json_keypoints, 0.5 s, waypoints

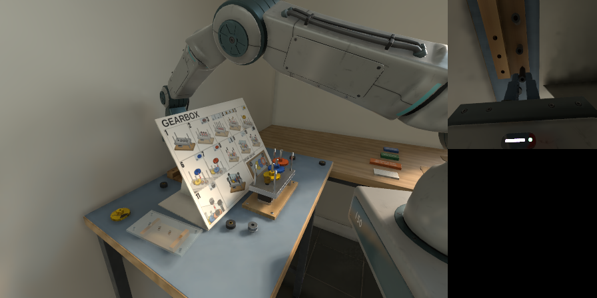R 658 -277 922, 0 1 -100, -94 34 0, 12. Base. Camera 345 320 1231, 24 -90 -37, -97 -25 -1
{"arm": {"points": [657.7, -277.8, 1042.0, 672.5, -282.6, 921.9, 642.6, -271.7, 922.0]}, "base": [0.0, 0.0, 0.000]}

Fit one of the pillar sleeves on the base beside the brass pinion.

{"arm": {"points": [641.4, -279.4, 1240.7, 650.6, -282.1, 1120.7, 631.9, -275.3, 1120.7]}}
